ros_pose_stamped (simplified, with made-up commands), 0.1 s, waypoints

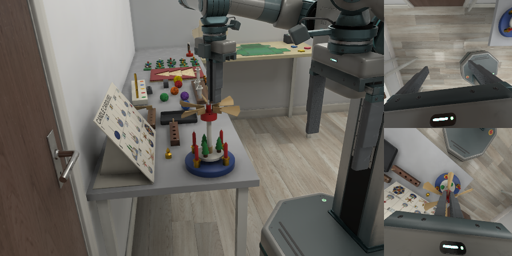R 516 31 219, 2 1 -100, -37 93 0, 11. L 414 442 260, 0 0 -100, 0 -100 0, 128. Base. Camera 766 892 541, -18 -89 -42, -97 22 -4
right_pose: {position: {x: 0.5160, y: 0.0306, z: 0.2187}, orientation: {x: -0.187, y: 0.982, z: 0.002, w: 0.009}}
right_gripper: {position: 0.0109}
left_pose: {position: {x: 0.4141, y: 0.4415, z: 0.2601}, orientation: {x: 1.000, y: 0.000, z: -0.001, w: 0.001}}
left_gripper: {position: 0.1280}
base: {forward: 0.0000, left: 0.0000, turn_left: 0.000}

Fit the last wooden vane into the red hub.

right_pose: {position: {x: 0.5405, y: -0.0475, z: 0.2271}, orientation: {x: -0.188, y: 0.982, z: 0.002, w: 0.009}}
left_pose: {position: {x: 0.4140, y: 0.4410, z: 0.2602}, orientation: {x: 1.000, y: 0.000, z: -0.001, w: 0.000}}
base: {forward: 0.0007, left: 0.0003, turn_left: 0.000}
